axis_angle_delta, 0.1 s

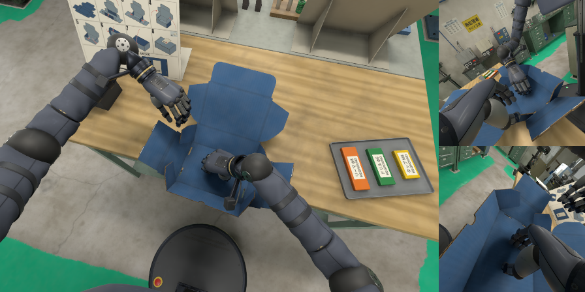R 418 2 868, 0 0 -100, 22 98 0, 42, tips 15 19 125, 21 76 125, 4 75 125, -12 76 122, -28 78 109. L 510 160 998, -24 -20 -95, 21 94 -25, 23, tips 15 -28 125, 21 -66 125, 4 -65 125, -12 -67 122, -27 -68 109. Base. Camera 254 -60 1527, 37 11 -92, 28 -96 -1

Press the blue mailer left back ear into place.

right position: -0.2 -0.1 -0.8; rotation: 0.76 0.63 -0.16 0.5; gripper: 4.0; thumb: 0.3 0.1 0.0; index: 0.0 -0.1 0.0; middle: 0.0 0.0 0.0; ring: 0.0 0.0 0.0; little: 0.0 0.0 0.0
left position: 1.8 -0.7 -1.2; rotation: 0.44 0.39 -0.81 2.8; gripper: 2.3; thumb: 0.0 0.0 0.0; index: 0.0 0.1 0.0; middle: 0.0 0.1 0.0; little: 0.0 0.0 0.0
base: 0.0 0.0 0.0
